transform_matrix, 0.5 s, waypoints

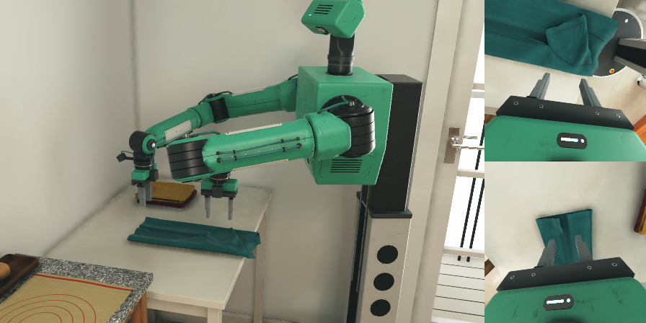R 651 -181 904, 0 0 -100, -25 -97 0, 40. L 395 -53 909, -1 1 -100, -98 20 1, 61. Base. Camera 405 1394 1586, -5 -95 -32, -100 5 3
right matrix: 0.968 -0.253 -0.001 0.651 -0.253 -0.968 -0.001 -0.181 0.000 0.001 -1.000 0.904; gripper: 0.040
left matrix: -0.200 -0.980 -0.008 0.395 -0.980 0.200 0.008 -0.053 -0.006 0.009 -1.000 0.909; gripper: 0.061
base: 0.000 0.000 0.000

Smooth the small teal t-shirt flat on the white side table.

right matrix: 0.968 -0.253 0.000 0.651 -0.253 -0.968 -0.001 -0.181 0.000 0.001 -1.000 0.904
left matrix: -0.268 -0.963 0.000 0.401 -0.963 0.268 0.012 -0.031 -0.012 0.003 -1.000 0.910
